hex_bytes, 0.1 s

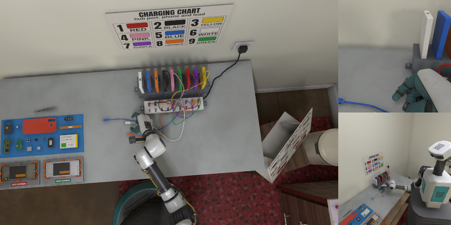R -187 1223 160, -61 79 8, 9 -4 100, 26, tips 15 18 124, 15 76 126, 6 43 74, -10 40 66, -21 39 59. Base. Camera 2091, -1 99 17, 100 1 0

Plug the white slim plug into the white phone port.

800800800800800800A678017AB80E80086780D800800800800800800800800800800800800
